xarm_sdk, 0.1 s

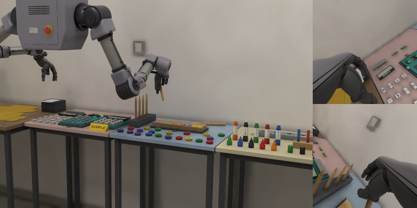R 534 -271 213, 24 21 -95, 84 45 31, 31, tips 15 24 124, 22 69 126, 5 70 125, -11 40 66, -27 37 60. L 443 436 239, -7 -10 -99, -100 -1 7, 85, tips 15 3 124, 25 -96 126, 5 -97 125, -11 -40 66, -27 -37 59. Base. Camera -1507 -1339 526, 87 46 -17, 47 -88 1
right.set_servo_cartesian([534.1, -270.5, 213.3, 161.8, -3.7, 119.6])
right.set_gripper_position(271)
right.move_thumb(14.7, 24.0, 124.3)
right.move_index(22.5, 69.3, 125.9)
right.move_middle(5.0, 69.8, 125.4)
right.move_ring(-11.3, 39.7, 65.7)
right.move_little(-27.0, 37.3, 59.6)
left.set_servo_cartesian([442.6, 435.6, 238.7, 176.1, -5.5, -89.1])
left.set_gripper_position(752)
left.move_thumb(15.1, 3.3, 124.3)
left.move_index(25.0, -95.9, 125.7)
left.move_middle(5.0, -97.2, 125.3)
left.move_ring(-11.3, -40.1, 66.0)
left.move_little(-27.0, -37.5, 59.4)
base.move(0.0, 0.0, 0.0)

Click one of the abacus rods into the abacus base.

right.set_servo_cartesian([503.4, -236.8, 232.9, 158.4, -10.5, 123.0])
right.set_gripper_position(263)
right.move_thumb(15.3, 23.6, 124.5)
right.move_index(22.5, 69.1, 126.0)
right.move_middle(5.0, 69.5, 125.6)
right.move_ring(-11.6, 40.0, 65.1)
right.move_little(-27.3, 37.2, 59.7)
left.set_servo_cartesian([451.0, 391.2, 233.2, 170.5, -13.4, -88.7])
left.set_gripper_position(591)
left.move_thumb(15.1, -7.7, 124.3)
left.move_index(24.0, -85.9, 125.7)
left.move_middle(5.0, -86.2, 125.3)
left.move_ring(-11.1, -39.7, 66.5)
left.move_little(-27.0, -37.5, 59.3)
base.move(0.2, 0.0, 0.0)
